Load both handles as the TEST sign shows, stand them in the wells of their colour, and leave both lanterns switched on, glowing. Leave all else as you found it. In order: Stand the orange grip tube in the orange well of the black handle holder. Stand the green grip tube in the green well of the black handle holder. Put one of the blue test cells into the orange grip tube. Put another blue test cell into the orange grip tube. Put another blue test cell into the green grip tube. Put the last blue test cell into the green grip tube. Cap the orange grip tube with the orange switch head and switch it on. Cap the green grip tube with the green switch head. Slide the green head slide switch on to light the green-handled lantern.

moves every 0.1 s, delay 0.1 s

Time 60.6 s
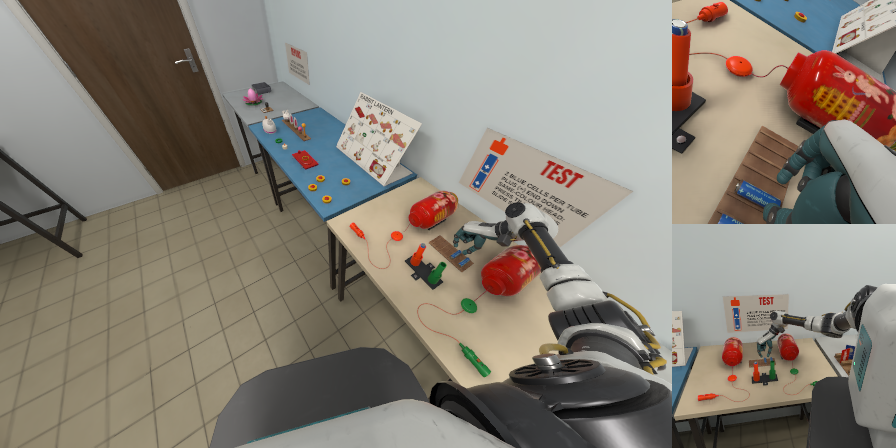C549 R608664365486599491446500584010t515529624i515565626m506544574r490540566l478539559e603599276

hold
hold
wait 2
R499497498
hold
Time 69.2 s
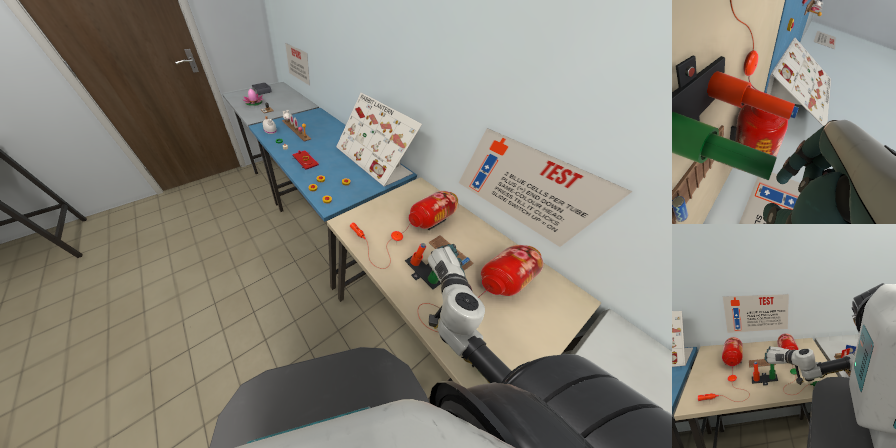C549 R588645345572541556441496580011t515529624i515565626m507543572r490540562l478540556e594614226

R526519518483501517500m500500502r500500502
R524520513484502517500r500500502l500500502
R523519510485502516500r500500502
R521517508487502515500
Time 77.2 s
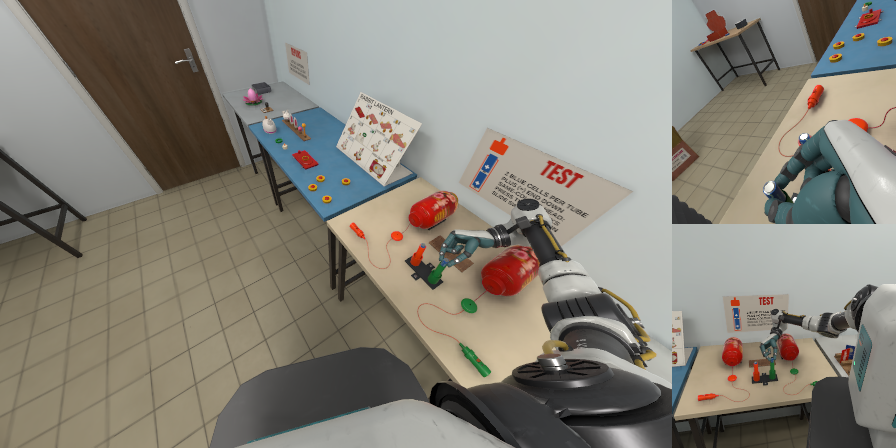C549 R581645341437552442433503575003t515534625i516559625m507545566r490542558l479541553e602598280

R499498498
hold
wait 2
R498499499t500504499i500497500r500500501
Rt500501500i500499500r500500501
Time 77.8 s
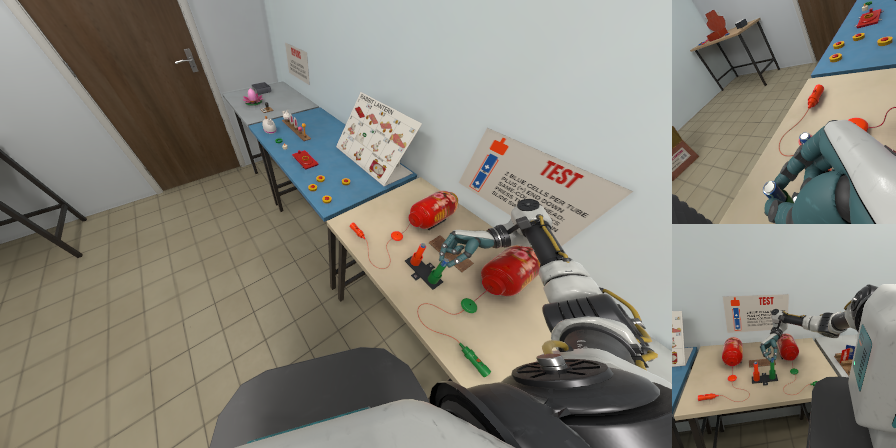C549 R581645341437552442433503575003t515534625i516559625m507545566r490542558l479541553e602598279

Rt500498500i500501500r500500499
R499497499t500496500i500503499r500500499
R500494500t500495500i499505500
R502490501
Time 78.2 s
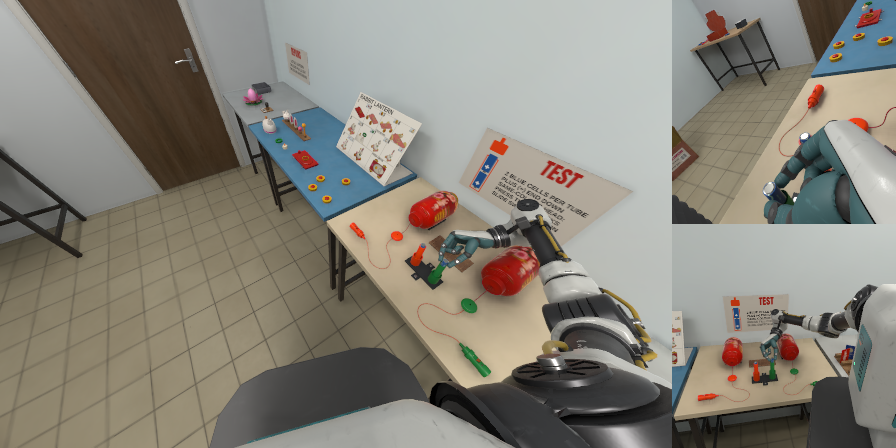C549 R581645341437552442433503575007t515531625i516561625m507545567r490542558l479541553e602598279

R500489503502499500500t500498500m500499503r500500502l500499502
R497489505504497500500t500496500i500505500m500498504l500500503
R488486513511493500500t500492500i500509500m499499504r500497504l500499503
R479481521519488500500m499499503r500498504l500500503
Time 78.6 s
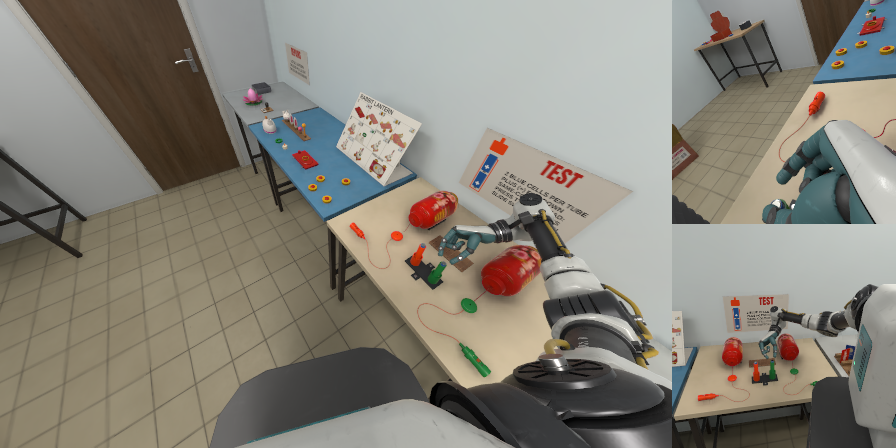C549 R580641343439555443431499573013t515527625i515566626m507543570r491542560l479540555e602597281

R471482527525485499500m500500502
R466486529528483499500m500500502r500500502l500500502
R464492528529482498500m500501502r500500502
R463497528530482498500
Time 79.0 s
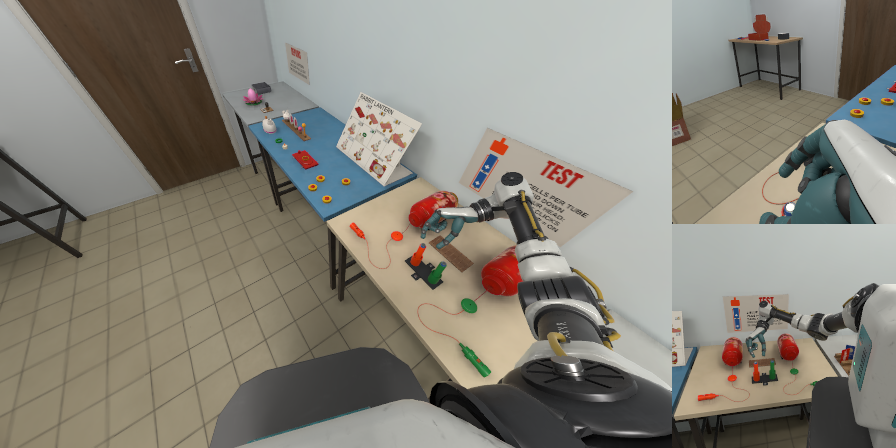C549 R571636353450572452419480555022t515521625i515573626m506543572r491540564l478540558e595599289

R463504527530483498500l500499501
R462509526530483497500m500500501r499501501
R459515525530483496500
R458519524530482496500
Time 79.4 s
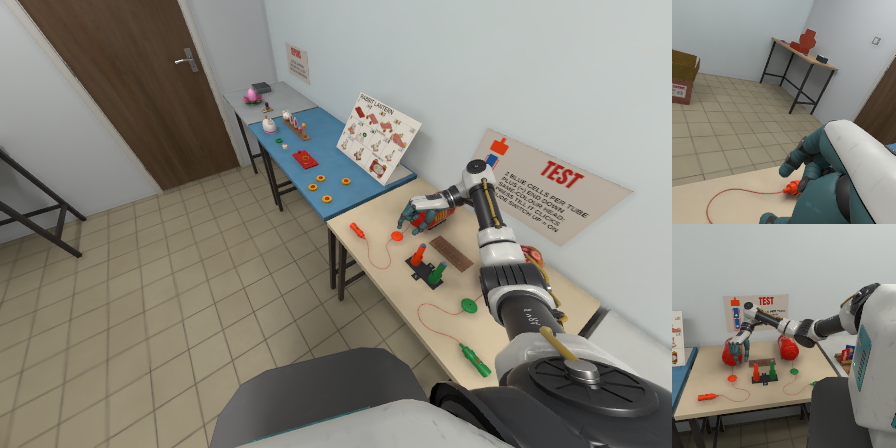C549 R554640368463591480407466515023t515520625i515573626m506543574r490540566l478539559e582603298

R458523523530482495500
R459524521529482495500
R461525517526483494500
R464524516525484494500
